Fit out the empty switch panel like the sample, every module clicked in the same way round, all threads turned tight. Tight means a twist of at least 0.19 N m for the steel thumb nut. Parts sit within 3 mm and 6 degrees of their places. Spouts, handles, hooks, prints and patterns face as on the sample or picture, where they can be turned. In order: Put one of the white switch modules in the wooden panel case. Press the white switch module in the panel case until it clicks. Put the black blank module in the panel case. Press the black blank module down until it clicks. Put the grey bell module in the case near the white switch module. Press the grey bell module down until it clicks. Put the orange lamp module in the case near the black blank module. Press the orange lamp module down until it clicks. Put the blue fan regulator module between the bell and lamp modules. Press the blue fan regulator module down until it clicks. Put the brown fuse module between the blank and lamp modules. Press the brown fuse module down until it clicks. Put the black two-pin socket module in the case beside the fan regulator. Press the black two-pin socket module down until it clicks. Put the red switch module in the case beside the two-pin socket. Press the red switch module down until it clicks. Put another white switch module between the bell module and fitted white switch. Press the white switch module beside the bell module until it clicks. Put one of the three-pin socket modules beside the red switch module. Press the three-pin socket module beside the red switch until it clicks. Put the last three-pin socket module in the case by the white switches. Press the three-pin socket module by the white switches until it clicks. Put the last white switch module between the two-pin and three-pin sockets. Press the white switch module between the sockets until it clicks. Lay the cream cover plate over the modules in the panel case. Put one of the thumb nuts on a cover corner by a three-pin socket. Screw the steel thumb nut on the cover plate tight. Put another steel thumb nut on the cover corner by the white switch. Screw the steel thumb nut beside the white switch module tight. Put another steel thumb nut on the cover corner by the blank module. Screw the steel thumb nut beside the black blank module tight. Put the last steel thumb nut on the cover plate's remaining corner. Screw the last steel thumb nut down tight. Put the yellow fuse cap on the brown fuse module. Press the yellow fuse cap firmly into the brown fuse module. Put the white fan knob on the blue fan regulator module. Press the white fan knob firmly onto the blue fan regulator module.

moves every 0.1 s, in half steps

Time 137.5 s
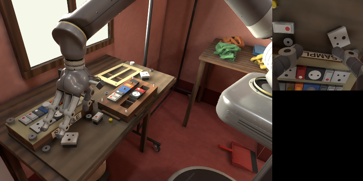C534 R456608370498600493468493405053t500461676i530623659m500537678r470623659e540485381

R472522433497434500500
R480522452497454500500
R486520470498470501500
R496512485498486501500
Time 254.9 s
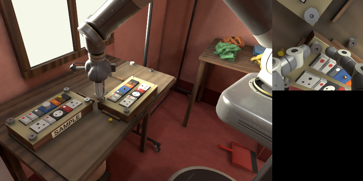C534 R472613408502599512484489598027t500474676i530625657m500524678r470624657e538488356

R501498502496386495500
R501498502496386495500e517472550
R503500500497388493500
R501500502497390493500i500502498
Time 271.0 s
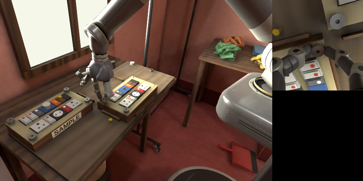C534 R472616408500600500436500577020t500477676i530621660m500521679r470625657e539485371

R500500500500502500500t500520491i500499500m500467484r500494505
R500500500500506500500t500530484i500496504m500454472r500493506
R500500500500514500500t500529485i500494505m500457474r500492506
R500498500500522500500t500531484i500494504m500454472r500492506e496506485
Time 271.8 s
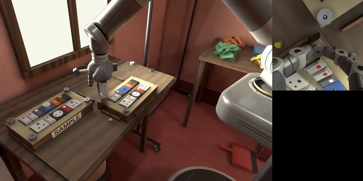C534 R472617408500600500469500595016t500480675i530607671m500519678r470607669e538487366

R500498500500532500500i500495503r500492505
R501498502500522500500i500495503r500492505
Ri500495503r500492504
Ri500497502
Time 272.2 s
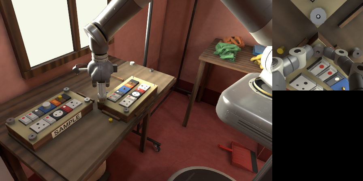C534 R472617408500600500481500598016t500480675i530600674m500519677r470597675e537487364

hold
Rr500497501
R500498500500504500500
R500498500500512500500i500501499
R501498502500518500500
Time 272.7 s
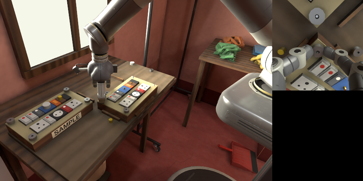C534 R472617408500600501486499599016t500480675i530601674m500519678r470594676e537487364

R501498502500520500500
R500498500499516498500t500531484i500498500
R502498499499510498500
Ri500496502
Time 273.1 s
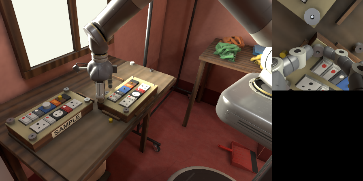C534 R472617408500600500495500600016t500480675i530599674m500519678r470594676e537488363

Ri500495502
hold
R500498500498504501500
R500498500498510501500
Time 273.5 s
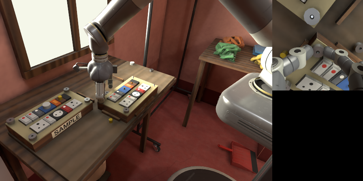C534 R472617408500600500496500600016t500480675i530594676m500519678r470594676e537488363

R500498500500514500500
R502498499500514500500
R502498499500512500500
R502498499500508500500
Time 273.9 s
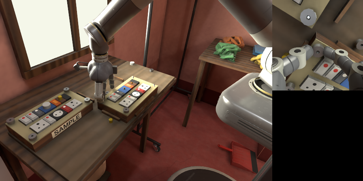C534 R472617408500600500505500600016t500480675i530594676m500519678r470594676e537488362

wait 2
Rt500519492m500469486
Rt500503499m500494499
Rt500499500m500501500
Rt500497500m500502500
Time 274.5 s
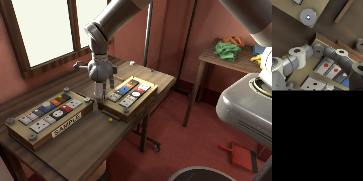C534 R472616408500600500505500600019t500478675i530594676m500521679r470594676e537488362

Rt500497499m500502499
hold
Rt500498500m500501499
Rt500499500
hold
Rt500499501i500514493r500514493
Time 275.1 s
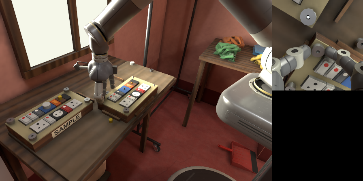C534 R472616408500600500506500600025t500475675i530594676m500523677r470594676e537488362

Ri500520489m500501501r500520489
Rt500498501i500521488r500522487
Ri500517488r500516489
R500496500t500497500i500512491m500503500r500512491
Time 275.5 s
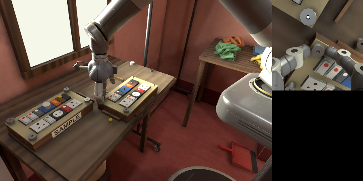C534 R472616408500600500506500600027t500474676i530616664m500524678r470617664e537488362

R500488500t500497500i500508493
R500478503r500504496
R502470512500502500500r500502498
R503470526500508500500i500504496
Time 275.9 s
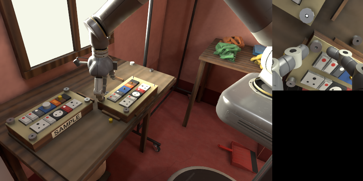C534 R472611410500600500507500600032t500471676i530620661m500527678r470621660e538486362

R504482553500516500500i500505496r500505496
R507500576499522498500
R507520592500526500500i500504496r500503497
R506530587500526500500i500501499
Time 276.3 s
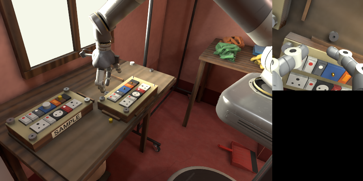C534 R473613427500600500525500597033t500471676i530624657m500527678r470625656e536489369

R506528567500520500500e478534533
R504520543501514502500e485524520
R502510519e493510508
hold
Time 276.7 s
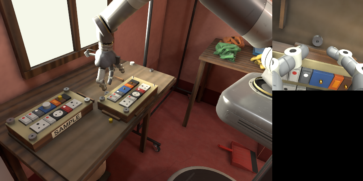C534 R474616435500600500533500594033t500471676i530625657m500527678r470625656e532495374

R500498500500500500500
hold
hold
hold
R502508499
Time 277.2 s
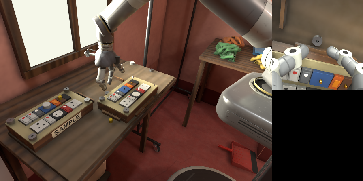C534 R474616435500600500533500594033t500471676i530625657m500527678r470625656e532495374

R502516499
R500526500
R500532500
R500534500
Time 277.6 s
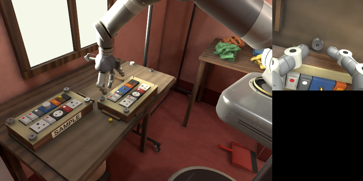C534 R474622435500600500533500594033t500471676i530625657m500527678r470625656e531498375

R500532500
R500526500
R500518500
R500510500
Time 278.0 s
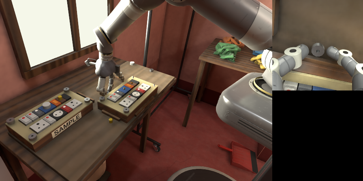C534 R474627434500600500533500594033t500471676i530625657m500527678r470625656e529501376

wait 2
Rt500504500m500496500
Rm500495500
Rt500504500
Rt500504500m500495500
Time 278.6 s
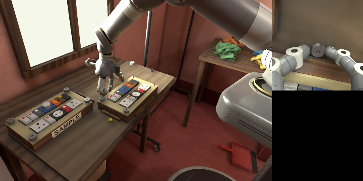C534 R474628434500600500533500594027t500474676i530625657m500524678r470625656e529501376

Rt500504500m500496500
Rt500502500i500499501m500496499r500498502
Rt500504498i500495504m500492497r500493506
Rt500506497i500493506m500488495
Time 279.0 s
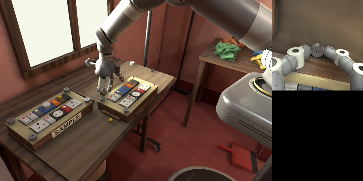C534 R474628434500600500533500594022t500476676i530623658m500521678r470623658e529501376

Ri500493506m500489496r500493506
R501498502t500507498i500492506m500489496r500492506
R500492500i500492506r500492506
R500476500i500492506r500492506
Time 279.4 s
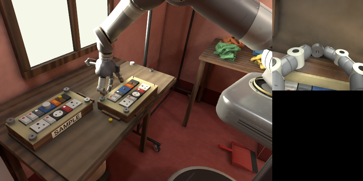C534 R474627434500600500533500594020t500477675i530613667m500520677r470613667e529501376

R504458502500496500500i500492505r500492505
R521438516500480500500i500492505r500492505
R540426534500460500500
R565434555500436500500t500507498i500494503r500493504
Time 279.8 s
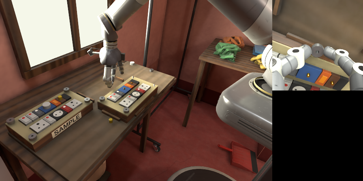C534 R480613440500600501511500599020t500477675i530605672m500520677r470605672e535491378

R582452570499418498500
R590476577499412498500i500495502m500489497r500495502
R589496575499410498500i500495502r500497501e548470569
R577508564499422498500i500495502r500497501e538484560
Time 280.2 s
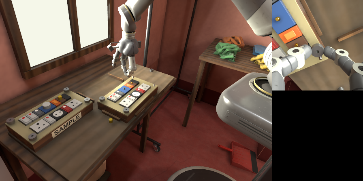C534 R499609456500600500448500585020t500477675i530598675m500520678r470598675e547480392

R559510550500442500500i500496502r500496502e530490547
R534506529500464500500
R513504510
R501502502
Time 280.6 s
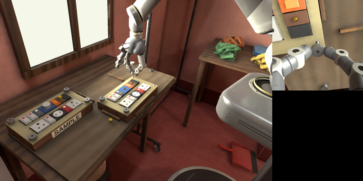C534 R506610461500600500430500571020t500477675i530595676m500520678r470595676e552479400

hold
hold
hold
hold
R500502500503500500500
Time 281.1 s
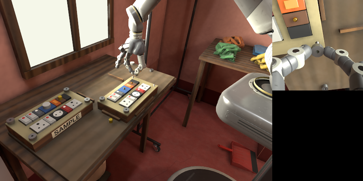C534 R505610461500600500430500572020t500477675i530595676m500520678r470595676e551479400

R500504500504500502500
R499506498503500503500
R500510497503500503500
R500512500
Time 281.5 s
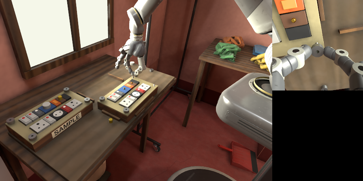C534 R505612461498600502430497571020t500477675i530595676m500520678r470595676e551479399

R500512500
R500512500
R500510500
R500508500
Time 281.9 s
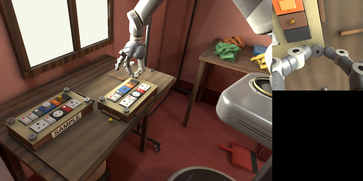C534 R505615461498600502430497572020t500477675i530595676m500520678r470595676e551480400

hold
R500502500
hold
hold
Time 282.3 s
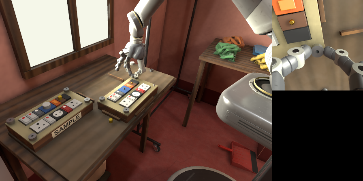C534 R505615461498600503430497572020t500477675i530595676m500520678r470595676e550480400

hold
R500498500499496498500t500504499m500494498
R501496502497490500500t500501500m500499500
R500492503490472500500t500498500m500501500
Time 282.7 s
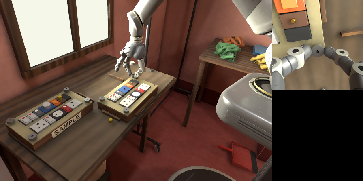C534 R505615461498600501428498569021t500476676i530595676m500521678r470595676e551480401

R500488503484452500500t500497500m500503500
R503490503486426501500
R503492503489406506500
R501494502493398508500t500501500i500512494m500502500r500512493
